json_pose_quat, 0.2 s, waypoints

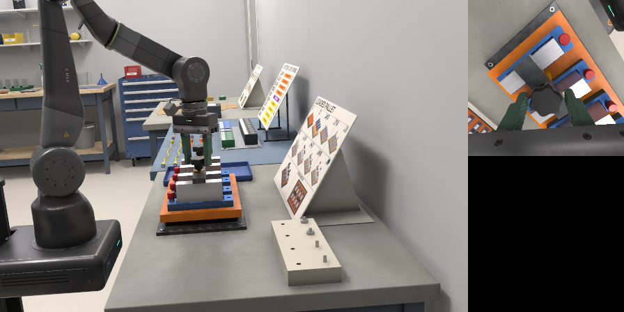R 396 66 155, 0 0 -100, -84 55 0, 51. Base. Camera 449 -1183 454, 3 97 -23, 100 -4 -6
{"arm": {"position": [0.396, 0.066, 0.155], "rotation": [0.001, 0.475, -0.880, 0.002], "gripper": 0.051}, "base": [0.000, 0.000, 0.000]}

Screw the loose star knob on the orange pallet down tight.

{"arm": {"position": [0.396, 0.067, 0.156], "rotation": [0.001, 0.664, -0.748, 0.002]}}
